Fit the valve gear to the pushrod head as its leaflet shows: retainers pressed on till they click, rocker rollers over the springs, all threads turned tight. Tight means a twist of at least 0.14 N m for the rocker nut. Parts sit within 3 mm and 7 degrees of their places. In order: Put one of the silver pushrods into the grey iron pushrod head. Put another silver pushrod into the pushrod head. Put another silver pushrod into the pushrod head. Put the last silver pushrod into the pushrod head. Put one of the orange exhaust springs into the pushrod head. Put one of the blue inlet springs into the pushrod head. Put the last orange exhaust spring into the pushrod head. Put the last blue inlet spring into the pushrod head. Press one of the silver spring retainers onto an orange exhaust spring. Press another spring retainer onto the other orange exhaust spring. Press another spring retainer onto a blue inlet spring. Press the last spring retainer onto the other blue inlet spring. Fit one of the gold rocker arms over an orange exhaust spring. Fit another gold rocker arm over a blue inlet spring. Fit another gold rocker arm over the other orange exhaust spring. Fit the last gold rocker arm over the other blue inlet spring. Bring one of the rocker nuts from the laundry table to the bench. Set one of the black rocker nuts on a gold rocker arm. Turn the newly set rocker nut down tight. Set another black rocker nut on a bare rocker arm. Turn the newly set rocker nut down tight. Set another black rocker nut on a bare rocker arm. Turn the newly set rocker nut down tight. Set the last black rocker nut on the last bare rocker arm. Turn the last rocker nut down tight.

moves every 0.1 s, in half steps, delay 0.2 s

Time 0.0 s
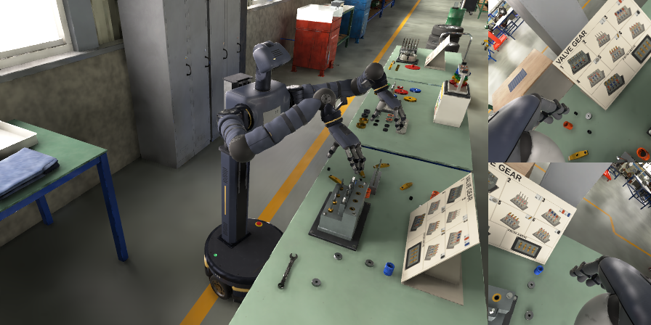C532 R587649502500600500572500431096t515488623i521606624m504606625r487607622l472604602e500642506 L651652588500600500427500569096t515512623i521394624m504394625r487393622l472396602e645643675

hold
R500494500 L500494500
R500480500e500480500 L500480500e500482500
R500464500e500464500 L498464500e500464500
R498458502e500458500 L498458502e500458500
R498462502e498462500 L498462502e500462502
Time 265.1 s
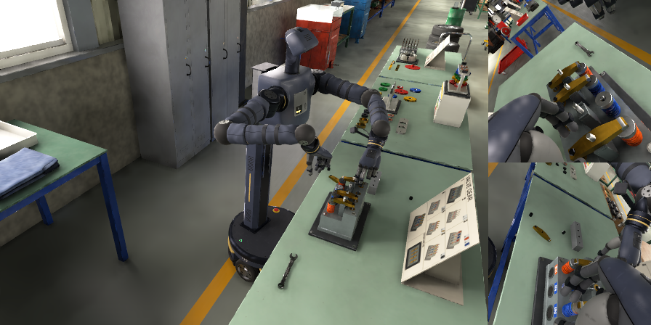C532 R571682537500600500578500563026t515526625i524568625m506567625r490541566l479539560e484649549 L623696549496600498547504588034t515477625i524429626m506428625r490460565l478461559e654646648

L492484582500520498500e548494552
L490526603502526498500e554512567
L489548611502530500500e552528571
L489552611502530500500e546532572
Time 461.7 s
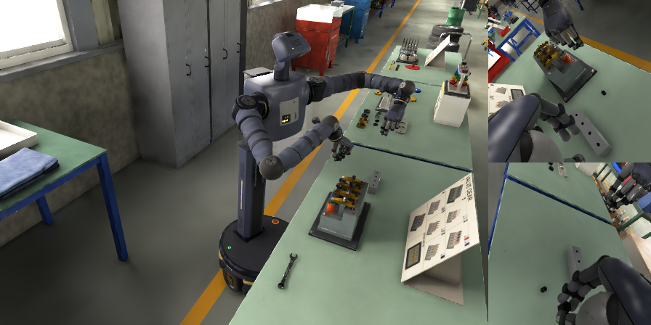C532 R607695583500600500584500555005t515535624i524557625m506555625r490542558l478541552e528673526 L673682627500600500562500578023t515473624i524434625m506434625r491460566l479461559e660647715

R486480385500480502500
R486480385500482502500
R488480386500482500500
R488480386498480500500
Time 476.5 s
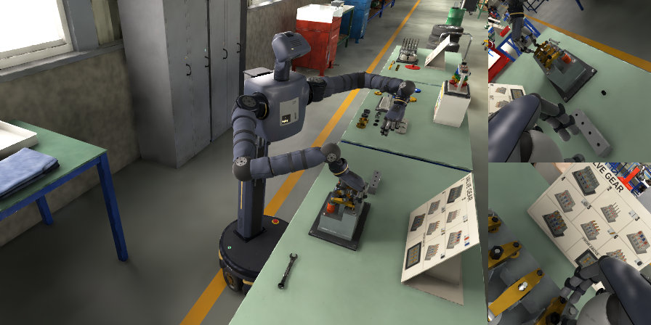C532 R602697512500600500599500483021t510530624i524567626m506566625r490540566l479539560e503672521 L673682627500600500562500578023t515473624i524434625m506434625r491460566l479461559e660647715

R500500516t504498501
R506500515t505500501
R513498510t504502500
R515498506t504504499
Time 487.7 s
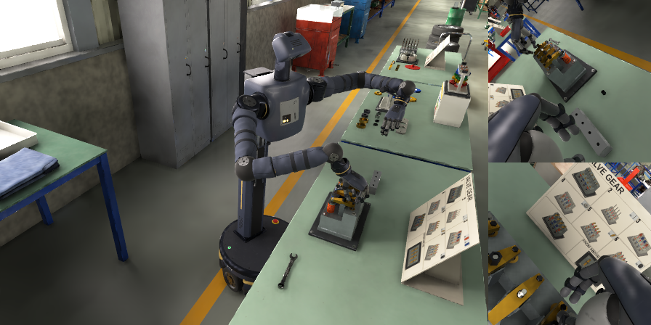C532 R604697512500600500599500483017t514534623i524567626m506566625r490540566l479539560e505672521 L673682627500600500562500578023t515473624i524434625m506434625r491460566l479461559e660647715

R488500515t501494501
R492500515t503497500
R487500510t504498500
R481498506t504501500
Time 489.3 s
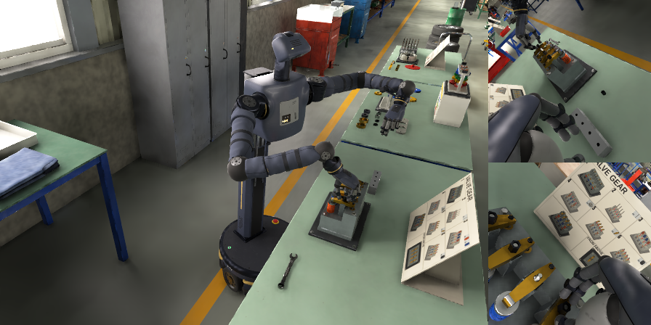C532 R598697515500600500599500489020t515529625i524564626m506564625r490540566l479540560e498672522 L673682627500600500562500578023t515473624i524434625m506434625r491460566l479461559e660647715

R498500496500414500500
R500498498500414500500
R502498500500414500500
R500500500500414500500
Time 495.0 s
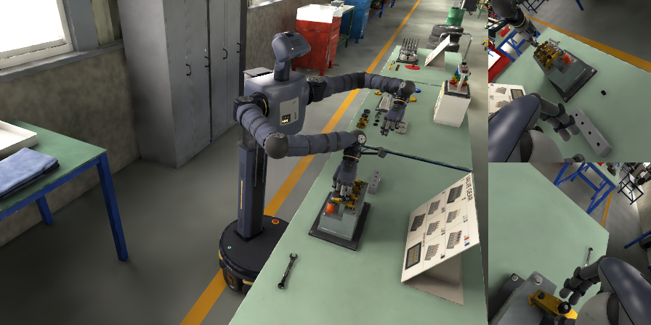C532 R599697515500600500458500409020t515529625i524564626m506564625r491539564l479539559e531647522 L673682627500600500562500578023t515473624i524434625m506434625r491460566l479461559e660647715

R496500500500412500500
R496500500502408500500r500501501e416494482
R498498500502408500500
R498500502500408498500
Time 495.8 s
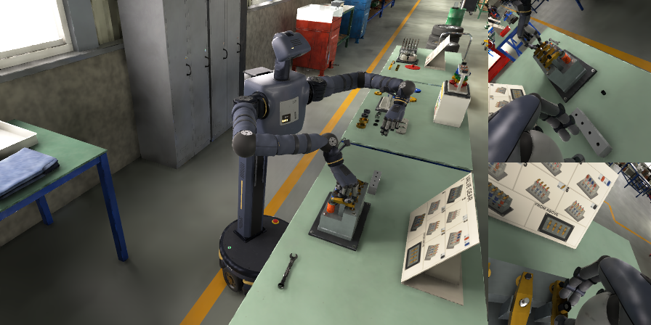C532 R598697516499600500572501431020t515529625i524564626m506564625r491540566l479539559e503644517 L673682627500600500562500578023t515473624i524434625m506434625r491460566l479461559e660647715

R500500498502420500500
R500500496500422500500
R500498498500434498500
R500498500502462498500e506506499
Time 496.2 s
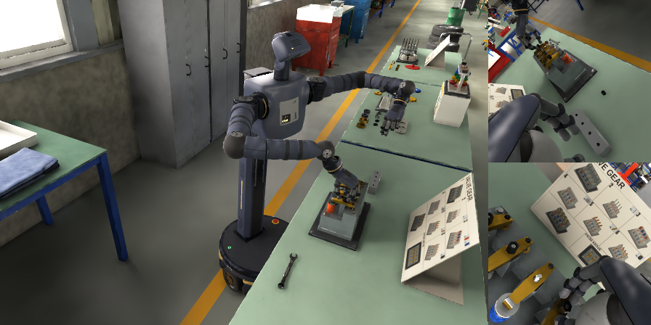C532 R598697515499600500599501488020t515529625i524564626m506564625r491540566l479539559e495646518 L673682627500600500562500578023t515473624i524434625m506434625r491460566l479461559e660647715

hold
hold
hold
Rt500506500i500494500m500495500
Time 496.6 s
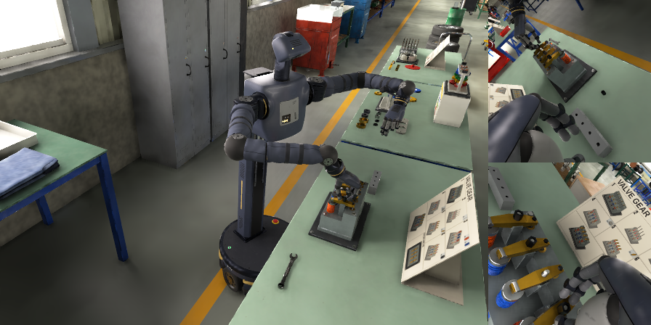C532 R598697515500600500599500512020t515529625i524564626m506564625r491540566l479539559e496647518 L673682627500600500562500578023t515473624i524434625m506434625r491460566l479461559e660647715

hold
Rt500506500i500494500m500495500
Rt500506500i500494500m500495500
Rt500502500i500494500m500495500
Rt500503499i499498499m500499499
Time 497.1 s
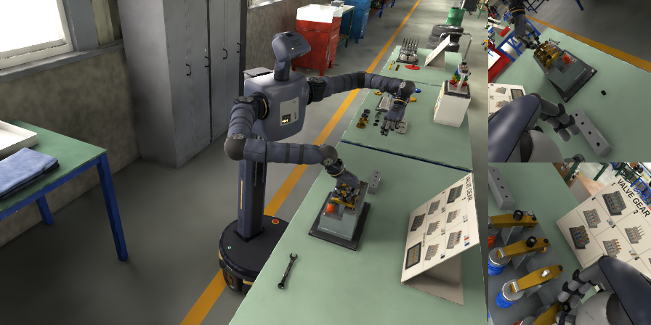C532 R598697515500600500599500511010t515534625i524559626m506559625r491540566l479539559e496647518 L673682627500600500562500578023t515473624i524434625m506434625r491460566l479461559e660647715

Rt501509496i498497498m500496497r499500499l500501499
Rt502516494i498495497m500493496r500500497l500500498
R500500500500508500500l501500497
R500500500500534500500t501512496m499494497r500500497l501500497
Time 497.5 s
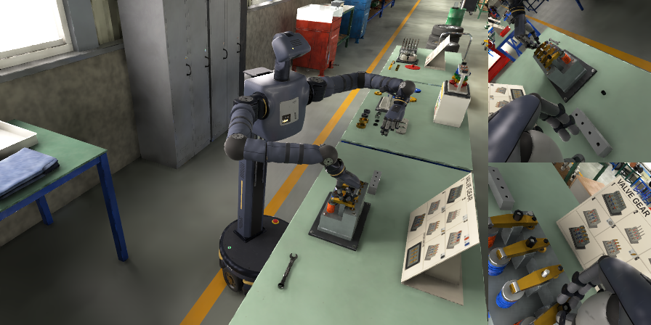C532 R598697515500600500599500511007t515536625i524556626m506558625r490540565l479539559e496647518 L673682627500600500562500578023t515473624i524434625m506434625r491460566l479461559e660647715

R500500500498556500500r500500497
R500500500498564500500t503512496l500500497
R502500498500566500500r500500497
R502500498500568500500
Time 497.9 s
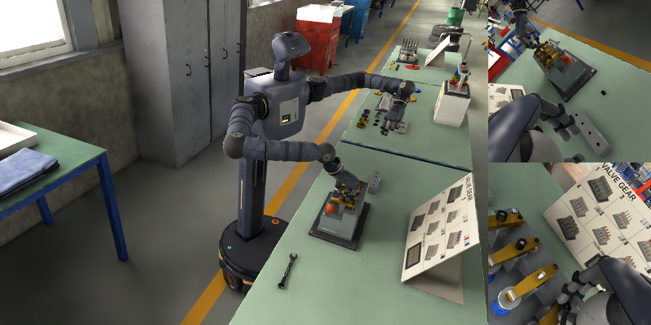C532 R598697515500600500599500488005t513537624i524556625m506558625r490540562l479539556e494645518 L673682627500600500562500578023t515473624i524434625m506434625r491460566l479461559e660647715

R500498498500568500500t504512496i499496499m500492497r500501497l500501498e528486499
R500500498500566500500t502511497i499497499 Le500502500
R500500500500566500500
R502500500500566500500t502512496i499495498r499501499l500501499
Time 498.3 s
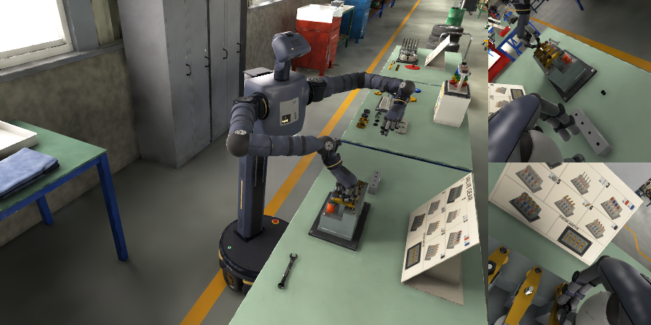C532 R598697515500600500581500441004t515537624i524555625m506559625r491540559l479539553e498643518 L673682627500600500562500578023t515473624i524434625m506434625r491460566l479461559e660648715

R502500500500566500500t503511496i499496498m500494497
R502500498500566500500r499501499l500501499
R500500498500558500500t506513495m500492496r500501499l500501499
R498498498500534500500t508516495i499497499m500491496r500502499
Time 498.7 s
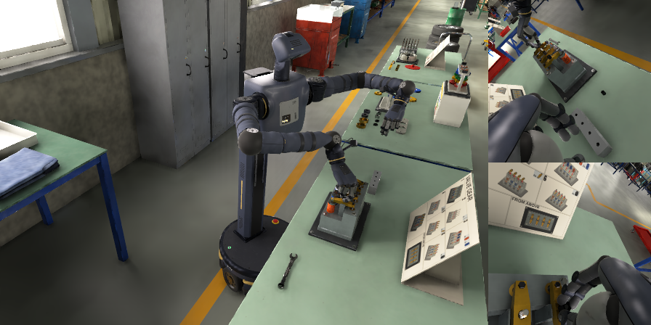C532 R599697516500600500542500409003t512538624i524554624m506558625r490541557l479541552e509642518 L673682627500600500562500578023t515473624i524434625m506434625r491460566l479461559e660647715

Rt509517494m499489495
R496500498
Rt501515495m499488495
Rt500509497i499499500m500492497
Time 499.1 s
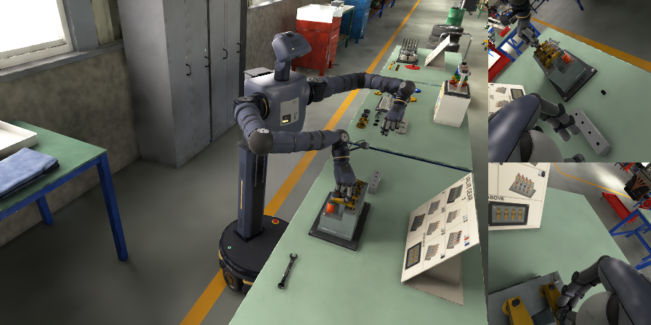C532 R599697516500600500516500401002t517539624i524552624m506559625r490543556l478542551e516642519 L673682627500600500562500578023t515473624i524434625m506434625r491460566l479461559e660647715

R496500498t500502499i500499500m501498499
Rt500499500i500501500m500501500
Rt500498500i500503500m500503500
Rt500497500i500504500m500504500
Rt499494500i501507500m500505500r500499501l500500501
Rt498491500i501510501m500504500r500497503l500498504
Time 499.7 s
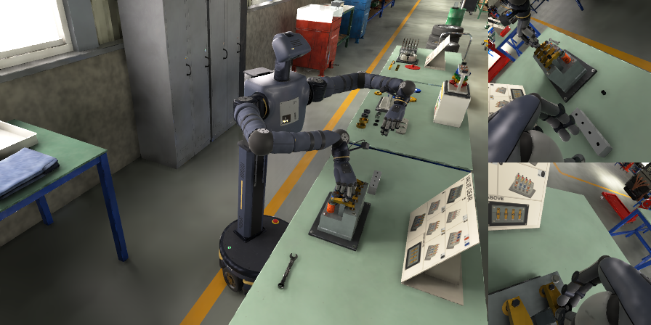C532 R599697516500600500516500401006t518537624i524554624m506561626r490543556l478542551e517642519 L673682627500600500562500578023t515473624i524434625m506434625r491460566l479461559e660647715

Ri500511501r500498506l500499503
Rt498496500i499507501r500500505l501498505
Ri499502500r500500503l501500503
Rr500500502l500500503
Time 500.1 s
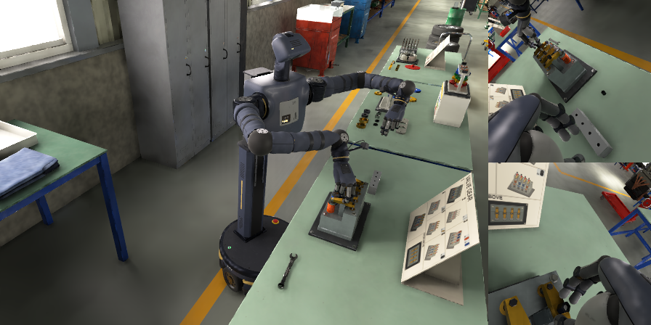C532 R598697515500600500516500401022t516528624i524565625m506566626r490540560l478540554e516642519 L673682627500600500562500578023t515473624i524434625m506434625r491460566l479461559e660647715

Ri500499500r500500502l500500502
R500498500r500500502
R500494500r500500502
R500492500r500500502l501500501
R500490500
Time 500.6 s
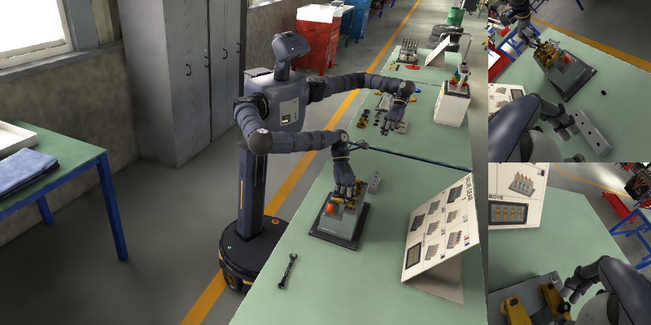C532 R599697515500600500516500401023t515528624i524566625m506566626r490541564l478540558e516642519 L673682627500600500562500578023t515473624i524434625m506434625r491460566l479461559e660647715

R500488500r500499501
Rl500499501
hold
hold
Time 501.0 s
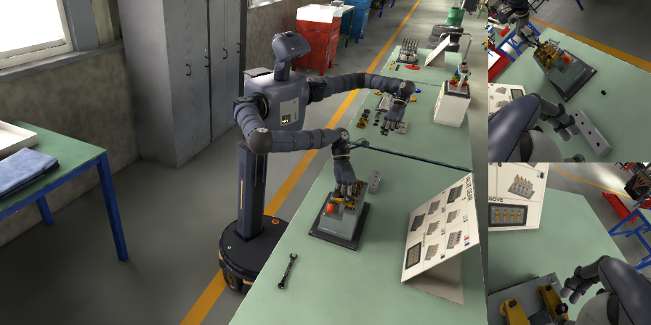C532 R599695515500600500516500401023t515528624i524566625m506566626r490541565l479540559e516641519 L673682627500600500562500578023t515473624i524434625m506434625r491460566l479461559e660647715

R502478504500498500500
R504460515500496500500e502474502
R514470548500486500500e517474506
R527488580500476500500
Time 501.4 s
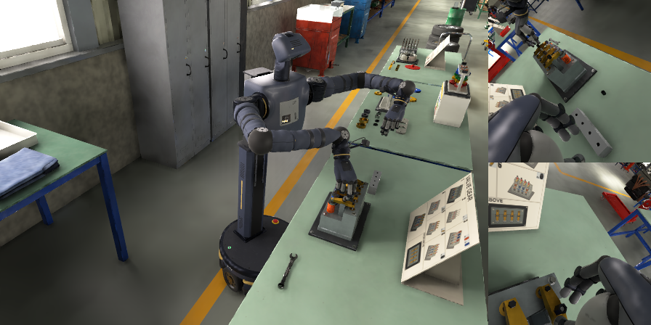C532 R599693516500600500517500401023t515528624i524566625m506566626r490540566l479539560e516641519 L673682627500600500562500578023t515473624i524434625m506434625r491460566l479461559e660647715

R538496601500468500500
R541498612500464500500
R540502616500464502500
R540502618502464500500e564490524
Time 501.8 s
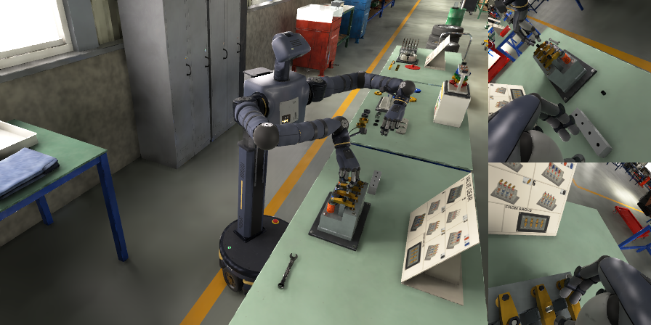C532 R604688531500600500533500406023t515528624i524566625m506566626r490540566l479539560e522637520 L673682627500600500562500578023t515473624i524434625m506434625r491460566l479461559e660647715

R540500618502464500500e569492530
R540502616500464500500e569500532
R541512614500464500500e572506539
R539526611502466500500e568510540
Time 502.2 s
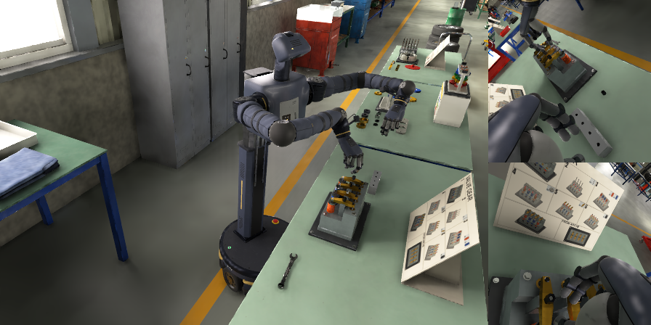C532 R614689557500600500558500418023t515528624i524566625m506566626r490540566l479539560e537636526 L673682627500600500562500578023t515473624i524434625m506434625r491460566l479461559e660647715

R536546605502468498500
R533564595500470498500
R527584576500476500500
R521600559502482500500e535574530 Le500498500
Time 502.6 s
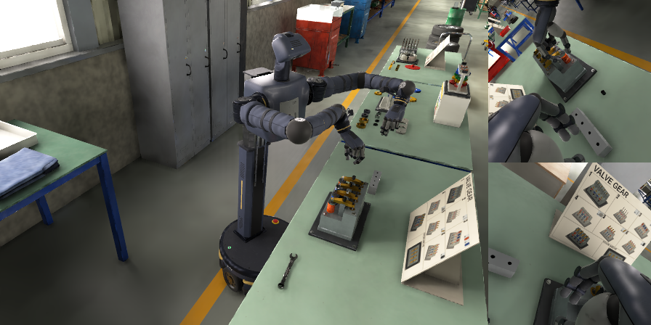C532 R622695582500600500577500436023t515528624i524566625m506566626r490540566l479539560e552639535 L673682627500600500562500578023t515473624i524434625m506434625r491460566l479461559e660647715

R514604538502488498500e514604520
R506598519500494498500e494624515
R501580506e484606512
R498558500500498498500
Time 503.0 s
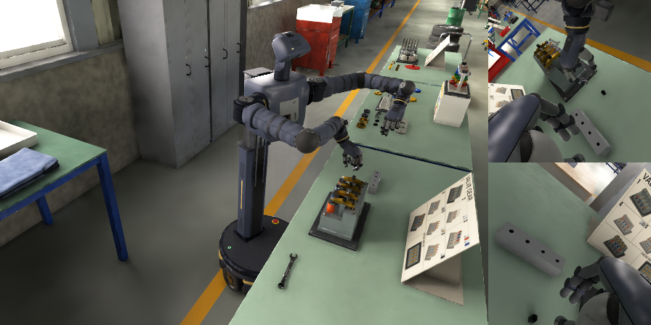C532 R628715596499600500586501449023t515528624i524566625m506566626r490540566l479539560e561656542 L673682627500600500562500578023t515473624i524434625m506434625r491460566l479461559e660647715

R498532498
hold
hold
R498500500
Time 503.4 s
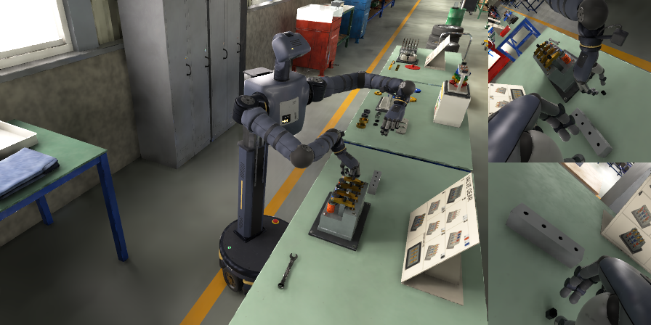C532 R628728597500600500587500450023t515528624i524566625m506566626r490540566l479539560e558671544 L673682627500600500562500578023t515473624i524434625m506434625r491460566l479461559e660647715

hold
hold
R500512500500506500500e497524508
R498526500500508500500e490546513
R498530500500506500500e488546513
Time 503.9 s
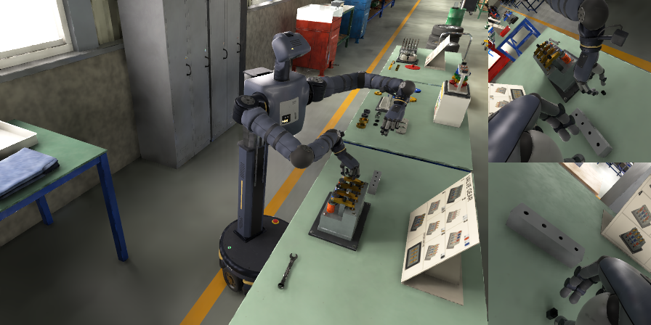C532 R628729597500600500586500450023t515528624i524566625m506566626r490540566l479539560e558671544 L673682627500600500562500578023t515473624i524434625m506434625r491460566l479461559e660647715

R498528500500504500500e491536511
R498524500e491530509
R500520500e491526507
R500514500e495516505
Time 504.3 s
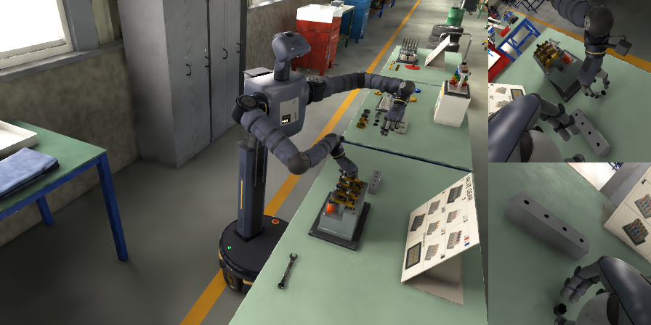C532 R627735597500600500584500446023t515528624i524566625m506566626r490540566l479539560e556680546 L673682627500600500562500578023t515473624i524434625m506434625r491460566l479461559e660647715

hold
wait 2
Rt500504500i500496500m500494499
hold
Ri500496500
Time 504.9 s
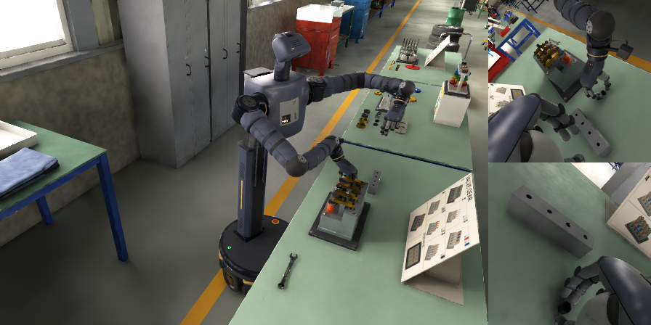C532 R627738597500600500584500446023t515528624i524566625m506566626r490540566l479539560e555683547 L673682627500600500562500578023t515473624i524434625m506434625r491460566l479461559e660647715

Rt500503500i500496500m500496500
Rt500503500i500496500m500496500
Rt500503500i500495500m500496500
Rt500503500i500495500m500496500
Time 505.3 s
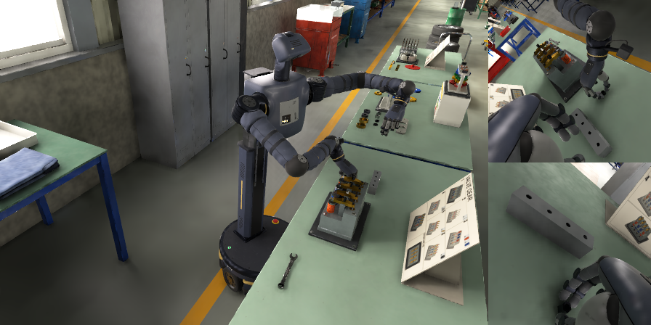C532 R627738597500600500584500446013t515532624i524561625m506560625r490540566l479539560e555683547 L673682627500600500562500578023t515473624i524434625m506434625r491460566l479461559e660647715

Rt499499500i500495500m500496500
Rt500501500i500499500m501500500
Rt500506498i499498499m500499499r500501499l500501499
Rt501509498r500500497l501500497
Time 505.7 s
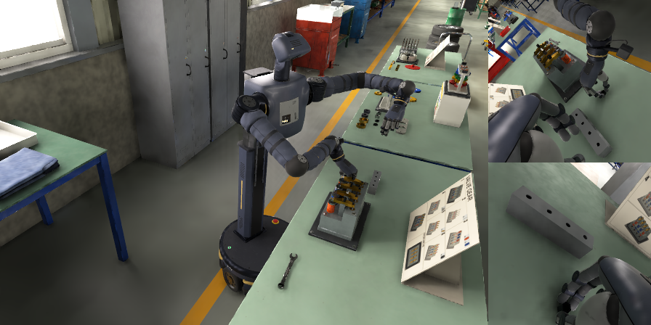C532 R627737597500600500584500446007t515534624i524556626m506556625r490540566l479539560e555683547 L673682627500600500562500578023t515473624i524434625m506434625r491460566l479461559e660647715

Rt501509498i499497499m500497499
R500486500t501507498r500500497l501501497
R500464500i499495498m500496498r500500497l501500497
R498438496500498500500r500500497
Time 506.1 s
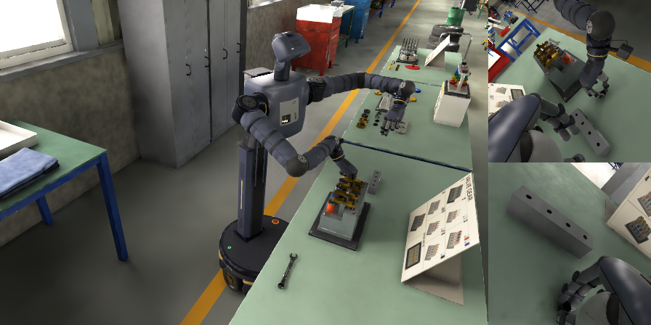C532 R627737597500600500584500446006t515536624i524557626m506556625r490540563l479539557e555683547 L673682627500600500562500578023t515473624i524434625m506434625r491460566l479461559e660647715

R495414489500494502500r500500497l500500498
R492398479500488502500e496442465
R488392464500478500500e481432453
R484394448500468500500i499497499m500497499r500501499l500501499
